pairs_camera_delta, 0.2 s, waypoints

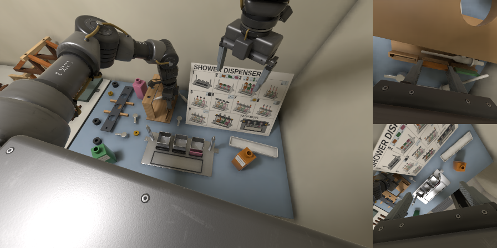R 143 -134 418, 0 52 85, 73 58 -36, 110. L -81 -119 817, 0 53 85, 20 -83 52, 55. Base. Camera 678, 0 -53 -85

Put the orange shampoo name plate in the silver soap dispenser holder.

R: position x=+0 y=+0 z=+0 rotation rx=+0.1 ry=-0.2 rz=-0.3 | L: position x=+0 y=-4 z=-7 rotation rx=+0.6 ry=+0.2 rz=-0.6 grip=-4
